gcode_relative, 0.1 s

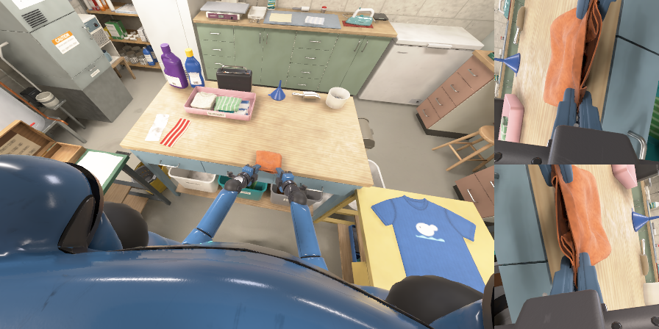R 559 -57 35, 81 38 -44, 48 0 88, 9. L 556 55 35, 81 -37 -44, -48 0 -88, 7. Base. Camera 97 15 803, 52 11 -85, 21 -98 0

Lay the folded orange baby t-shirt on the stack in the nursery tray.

T1 G91 G1 X0.7 Y-0.3 Z6.7 A0.0 B0.0 C0.0 S7.0
T2 G91 G1 X0.6 Y0.2 Z5.9 A-0.1 B0.4 C0.0 S6.5
